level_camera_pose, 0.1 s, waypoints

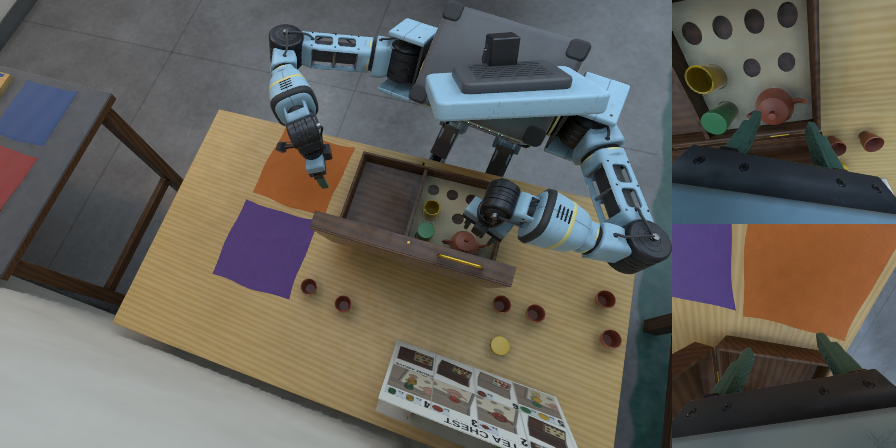R -163 1086 583, 9 100 1, -10 0 100, 87. L 257 1086 373, -2 100 -1, 76 1 -65, 62. Base. Camera 1222, -11 93 35, 99 11 0
R459772396509600501490500600087 L564772343498600499576501435062 B500500500

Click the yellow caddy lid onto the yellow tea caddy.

L579772336499600500575500433065
